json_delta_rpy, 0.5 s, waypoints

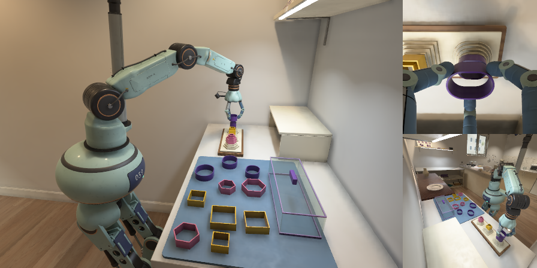R 435 509 122, -1 -1 -100, 50 86 -2, 49, tips 0 -31 146, 28 16 146, -29 17 146. Base. Camera 476 -740 525, -16 91 -38, 99 17 -2

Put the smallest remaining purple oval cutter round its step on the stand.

{"arm": {"position": {"x": 1.3, "y": 4.3, "z": -12.0}, "rotation": {"roll": 0.6, "pitch": -0.3, "yaw": -0.1}, "grip": 0.24, "thumb": {"thumb_x": 0.0, "thumb_y": 6.9, "thumb_z": -1.9}, "index": {"index_x": -9.0, "index_y": -3.0, "index_z": -3.0}, "middle": {"middle_x": 11.1, "middle_y": -6.3, "middle_z": -3.2}}, "base": {"forward": -0.5, "left": -0.5, "turn_left": 0.0}}
